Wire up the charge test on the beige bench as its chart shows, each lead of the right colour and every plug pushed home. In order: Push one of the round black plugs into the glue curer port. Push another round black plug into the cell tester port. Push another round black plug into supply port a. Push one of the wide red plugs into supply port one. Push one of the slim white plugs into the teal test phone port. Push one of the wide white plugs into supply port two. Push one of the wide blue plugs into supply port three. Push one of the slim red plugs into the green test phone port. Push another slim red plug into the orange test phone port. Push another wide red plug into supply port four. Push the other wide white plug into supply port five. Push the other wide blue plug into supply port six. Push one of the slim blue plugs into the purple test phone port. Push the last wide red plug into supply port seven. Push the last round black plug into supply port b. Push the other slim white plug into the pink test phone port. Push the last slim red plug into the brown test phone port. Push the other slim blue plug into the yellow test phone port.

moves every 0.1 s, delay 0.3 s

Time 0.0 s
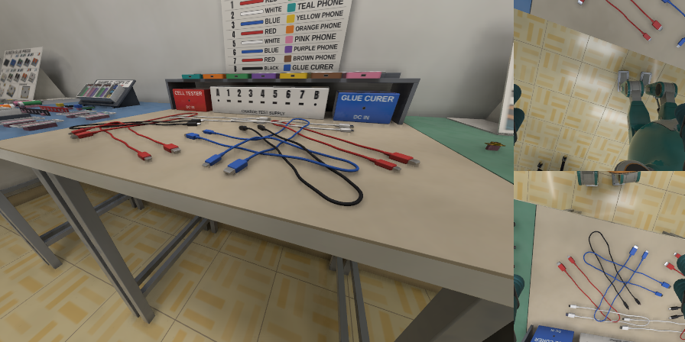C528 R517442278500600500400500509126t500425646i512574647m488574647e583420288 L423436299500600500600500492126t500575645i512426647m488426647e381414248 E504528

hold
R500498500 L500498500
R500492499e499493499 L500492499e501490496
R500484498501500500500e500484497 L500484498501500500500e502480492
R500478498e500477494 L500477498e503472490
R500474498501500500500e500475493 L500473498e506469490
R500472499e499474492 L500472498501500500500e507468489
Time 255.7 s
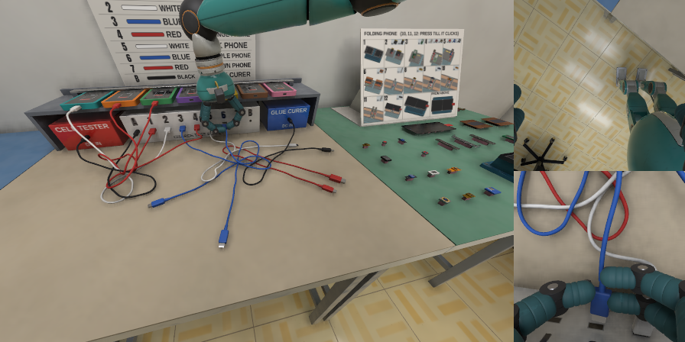C539 R479554364510599506406511467006t500488630i512509630m488513631e542483334 L399441213500600500570500571126t500575645i512426647m488426647e433402149 E454539

R500499501502500495500
R500500502503500494500t500513492
R500500502504500494500
Ri500492495
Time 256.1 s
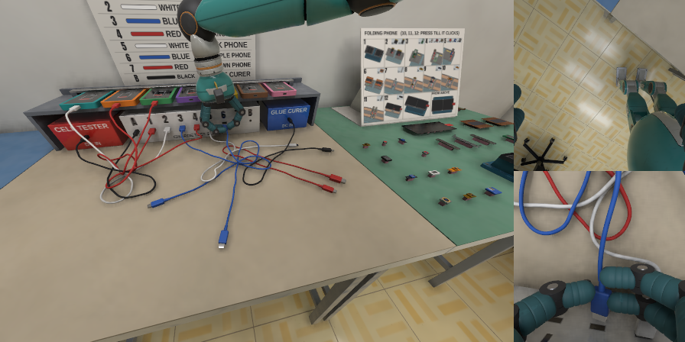C539 R479555364513599507407515467006t500488630i512509630m488513631e541483333 L399441213500600500570500571126t500575645i512426647m488426647e433402149 E454539

Rt500513491
Rt500515489i500490494m500486493
Rt500513491i500492495m500488495
R501500499t500515489i500490494m500486493
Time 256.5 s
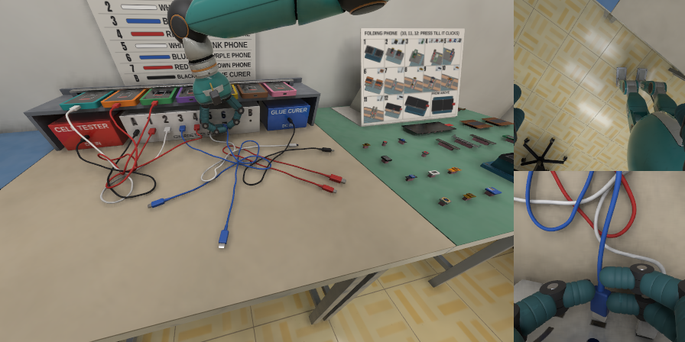C539 R480554364519598511408522468005t500488631i512508630m488512631e538483332 L399441213500600500570500571126t500575645i512426647m488426647e433402149 E454539

R502497494499500501500t500517488i500489493m500485493
R504495488498500502500t500516488i500490493m500486493
R506493484497500505500t500514490i500492495m500488495
R507491483495500509500m500488495
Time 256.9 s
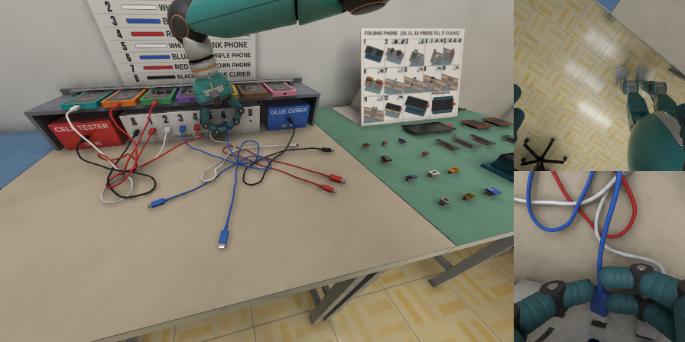C539 R480554364519598511408522468005t500488631i512508630m488512630e538483332 L399441213500600500570500571126t500575645i512426647m488426647e433402149 E454539

R507491484494500510500
R506493486494500509500t500515489i500491494m500487494
R504495489496500506500e518496502
R502496493497500504500e512495502
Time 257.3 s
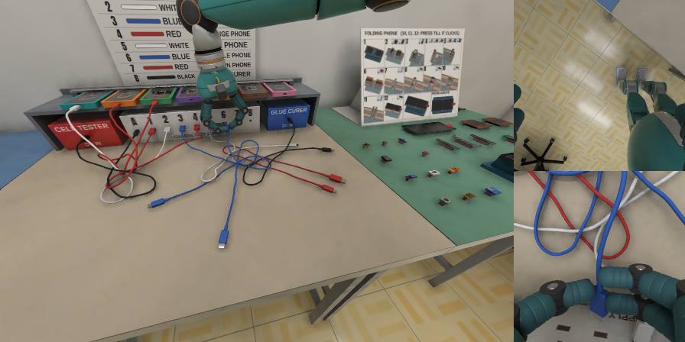C539 R482551357509599506406511467005t500488631i512507630m488512630e547482334 L399441213500600500570500571126t500575645i512426647m488426647e433402149 E454539

R501498497498500502500m500487495
R500500499499500501500
hold
hold
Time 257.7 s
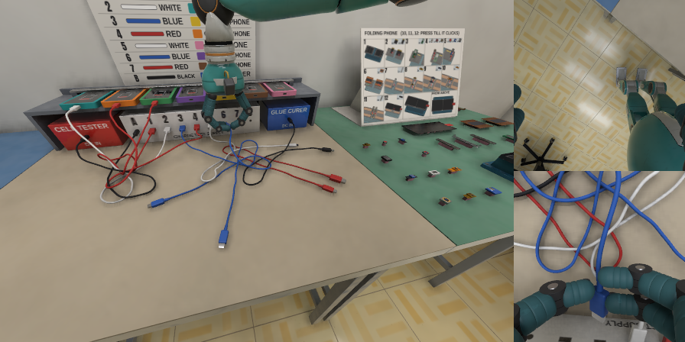C539 R483549353501600500406501466005t500488631i512507630m488511630e555480335 L399441213500600500570500571126t500575645i512426647m488426647e433402149 E454539

R501500492500498500500
R502500481500495500500
R502498469500492500500
R502498460500488500500
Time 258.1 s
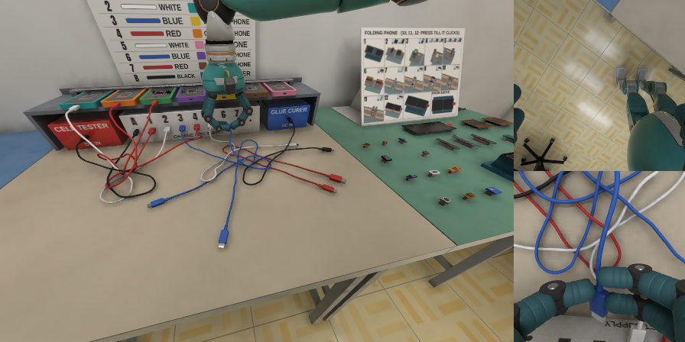C539 R483549352500600500406500466005t500488631i512507630m488511630e556480335 L399441213500600500570500571126t500575645i512426647m488426647e433402148 E454539

R503499458500484500500
R503500460499480500500
R503501466499476500500t500516488i500491494m500487494
R504502471500473500500
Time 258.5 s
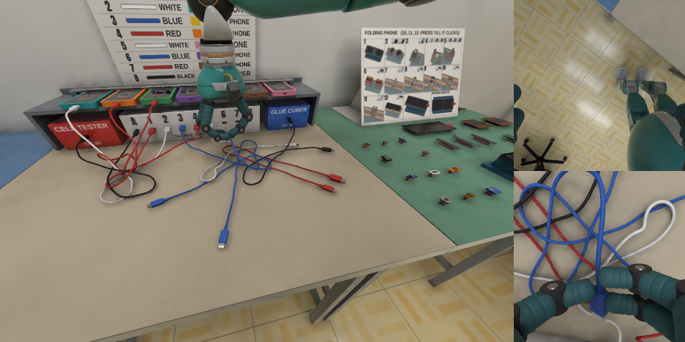C539 R484548338500600500412500452005t500488631i512507630m488511630e558481335 L399441213500600500570500571126t500575645i512426647m488426647e433402149 E454539

R504504473500468500500
R505505472499463500500
R505505471499460500500
R505505471500459500500t500518487i500489493m500485493
